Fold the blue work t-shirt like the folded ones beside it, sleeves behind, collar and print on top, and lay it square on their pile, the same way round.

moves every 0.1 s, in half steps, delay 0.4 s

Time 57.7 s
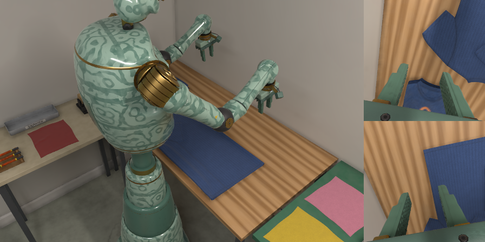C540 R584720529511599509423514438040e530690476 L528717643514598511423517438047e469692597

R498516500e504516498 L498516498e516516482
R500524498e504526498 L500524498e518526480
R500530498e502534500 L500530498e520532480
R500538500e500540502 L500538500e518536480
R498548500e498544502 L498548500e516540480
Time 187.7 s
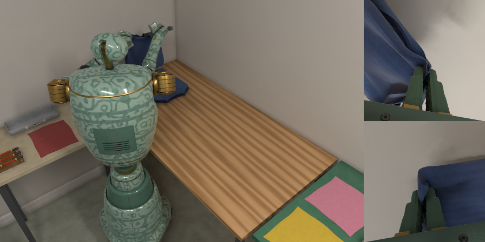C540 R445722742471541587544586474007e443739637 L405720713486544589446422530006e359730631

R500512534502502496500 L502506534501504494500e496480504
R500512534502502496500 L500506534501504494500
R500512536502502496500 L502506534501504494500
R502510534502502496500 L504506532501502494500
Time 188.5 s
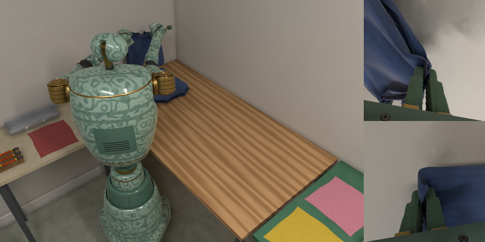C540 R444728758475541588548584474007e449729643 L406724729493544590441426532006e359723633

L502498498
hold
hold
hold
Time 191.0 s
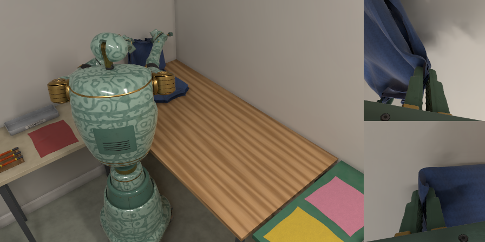C540 R446741759476541588548584474007e450735641 L408737729496545589439428534006e359730631

R516516478 L518516478
R518516480498500500500 L518518478498500500500
R516518478498500500500 L517518476498500500500e504510496
R516516478498498500500 L517518476
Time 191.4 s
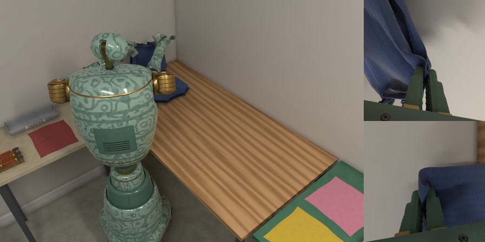C540 R450745754475542587548583473007e450742638 L412742724496546589440428534006e360734630

R516516478498498502500 L517518476498500500500
R518514480 L517516476
R514514482498500500500 L514512480498498500500
R509508487 L509510487
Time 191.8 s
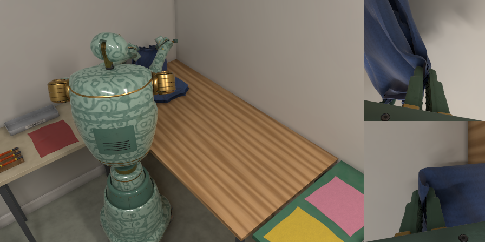C540 R453749750474544586548583472007e450746636 L416746719496547588440428535006e362737629

R503504494 L505504493
L502500496
R500498498
hold
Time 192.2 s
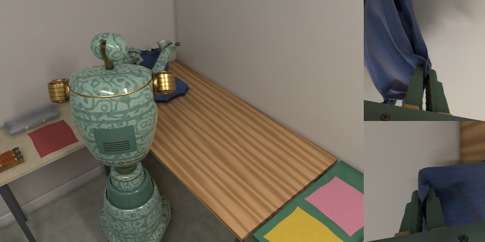C540 R457753746473544585547583471007e451751633 L419749715495548587440429536006e364740627

hold
hold
hold
hold
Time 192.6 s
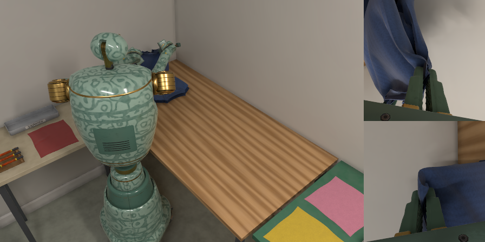C540 R457753745473545585547583471007e451751633 L420750714495549587440429536006e364740627

R504502496498498500500 L503502494
R507508489496498500500 L509508489
R512514485494498503500 L514516482498502500500
R516516480494496503500 L516520478496502500500
R518520478492496503500 L516520478
R518520478492496503500 L518520478498500500500
R516520478492496503500 L517522476496500500500
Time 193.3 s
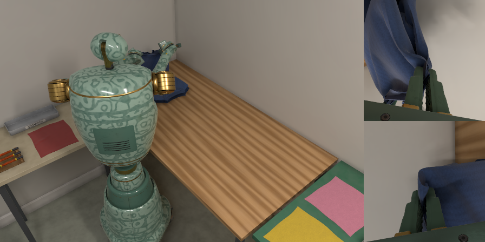C540 R458755743472546584547583470007e452752633 L421751712495549587440429536006e365741626

R516520478492496503500 L517522476
R516520480494496503500 L516520478498500498500
R516520480494496505500 L516522478498500498500
R516520478492496503500 L518522478496500500500
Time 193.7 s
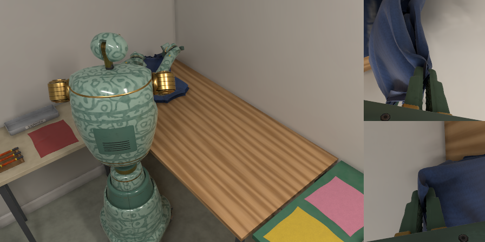C540 R462759739469550581546582466007e454755631 L425756708495551586440429538006e367744625

R514520478492498503500e506506497 L517522476
R516520480492498503500e498502498 L517522476498500498500
R516520480492496503500e494498501 L516522478498500498500
R514520480492496501500e494498501 L516522478
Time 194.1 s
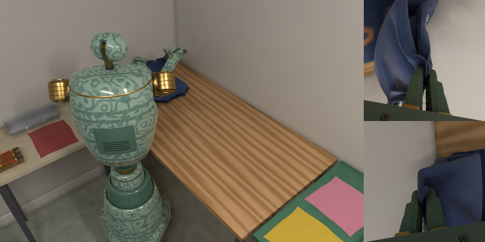C540 R465764735465553577544582464007e457757630 L428761703496553585440431540006e369747622

R514520480492496501500e496498500 L516522478498500500500
R516520480492498503500e502502498 L516522478
R516520480494498503500e502502498 L516522478498500498500
R512518483494498501500 L514518482
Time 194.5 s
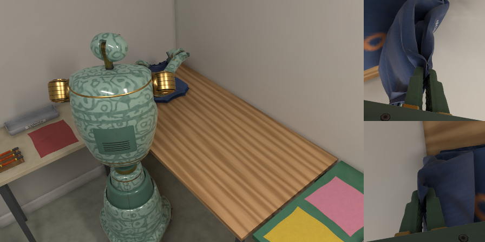C540 R469768730462557573543581460007e457758630 L432766699496554584440432541006e371750620

R507510489496498500500e498496502 L509512487
R505506493 L503506494498500500500
hold
R500500498498500500500 L500498498
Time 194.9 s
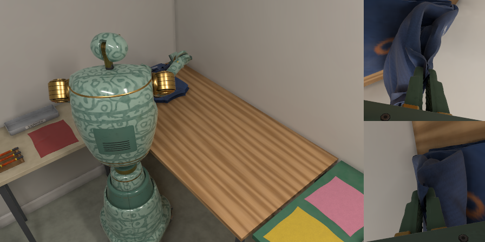C540 R472773726460559570542580457007e457758629 L435771694496555583439432542006e373753618

hold
hold
hold
hold
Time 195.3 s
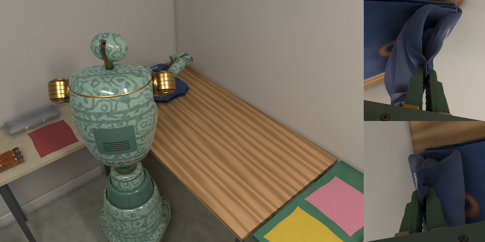C540 R473774725459560569543579456007e456758629 L436773693496556583440433543006e374753617

hold
R496498500 L496500500 B500500499
R488498503500498500500 L490500501 B499500497
R479498508500496500500 L484498504500498500500 B499499493
R473498511500496500500 L478498504500496500500e485500506 B498499490
R466500516500496500500 L473498509500494500500 B497498487
R456498517500494500500 L463498510500494500500 B496498485
R452496519500492500500 L459498511500492500500 B496498483
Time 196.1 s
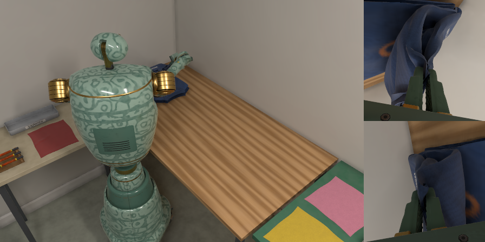C540 R472774726459560568542579456007e456758629 L436773693496556583440433543006e374754617

R446498520500492498500 L453500511500492500500 B496498480
R442498525500492498500 L451498513500492500500 B496498479
R438500525500492500500 L449498514500490500500 B495497478
R438498525500492500500 L449498514502490500500 B495497478
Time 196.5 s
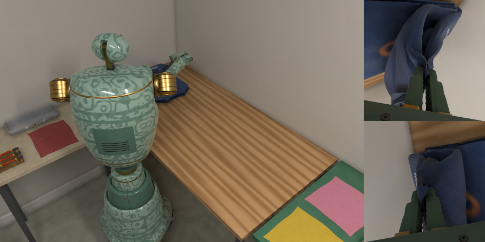C540 R472774726459560568542579456007e458755628 L436773693496556583440433543006e373754618

R440498523500492500500 L449500514502490500500e466504506 B495498477
R440496525500492500500 L449498516500492500500 B495498478
R440498523500492500500 L451498513500492500500 B496497479
R446498522500492500500 L455500511500492500500 B496497480
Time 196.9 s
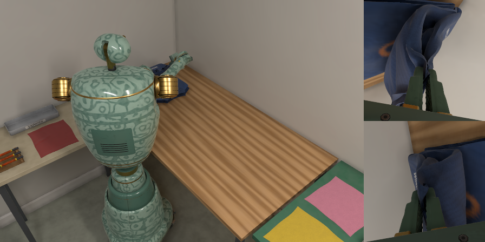C540 R472774726459561568543579456007e461751626 L436772693496556582440433543006e374756619

R452498519500492500500 L459500513500492500500 B496498481
R456496517500494500500 L463498510500492500500 B496498484
R461498514500496500500 L469498508500494500500 B497499487
R471498511500496500500 L477500507500496500500 B498499489
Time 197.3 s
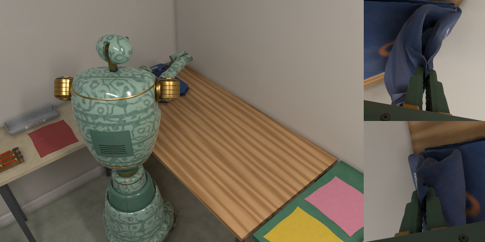C540 R472774726459561568543579455007e465746623 L436772693496556583440433543006e373758621

R481498508 L483500506 B498499492
R491498505 L490498501500498500500 B499499495
hold
hold
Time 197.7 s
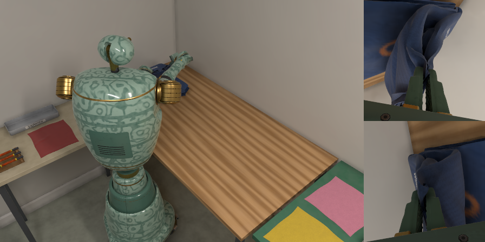C540 R473774725459561568542579455007e469742621 L436773693496556583440433543006e373759621

hold
hold
R500498498
hold
